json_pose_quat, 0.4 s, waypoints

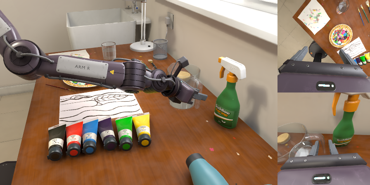R 420 -830 88, 75 -47 -47, -55 -83 -4, 32. L 506 -83 395, 0 0 -100, 0 -100 0, 110. Camera -305 -1023 508, 75 45 -49, 50 -87 -3
{"right": {"position": [0.420, -0.830, 0.088], "rotation": [0.131, 0.817, -0.257, 0.499], "gripper": 0.032}, "left": {"position": [0.506, -0.083, 0.395], "rotation": [0.001, -1.000, 0.000, 0.000], "gripper": 0.110}}

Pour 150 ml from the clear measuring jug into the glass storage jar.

{"right": {"position": [0.423, -0.832, 0.087], "rotation": [0.131, 0.818, -0.257, 0.498], "gripper": 0.000}, "left": {"position": [0.506, -0.083, 0.396]}}
